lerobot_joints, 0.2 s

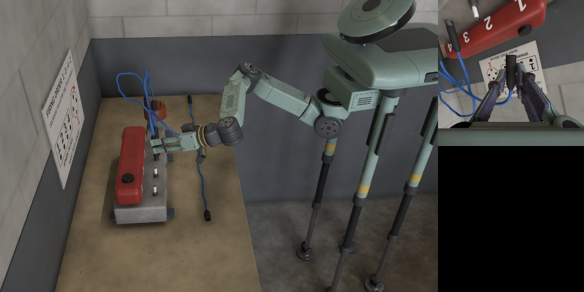R joints 30 114 -87 99 -134 96 -71, 887 86 267, 83 -43 -36, 53 81 25, 19. Torso joints 581. Base. Camera 1009 1198 1091, -22 -77 -60, -96 27 2
{"j1.pos": 30.2, "j2.pos": 114.5, "j3.pos": -87.4, "j4.pos": 99.2, "j5.pos": -134.2, "j6.pos": 95.7, "j7.pos": -70.6, "grip.pos": 15, "t1.pos": 580.5, "forward.pos": 0.0, "left.pos": 0.0, "turn_left.pos": 0.0}

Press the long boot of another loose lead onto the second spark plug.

{"j1.pos": 35.2, "j2.pos": 112.5, "j3.pos": -89.7, "j4.pos": 106.1, "j5.pos": -141.8, "j6.pos": 93.2, "j7.pos": -74.3, "grip.pos": 0, "t1.pos": 580.4, "forward.pos": -0.1, "left.pos": 0.0, "turn_left.pos": 0.0}
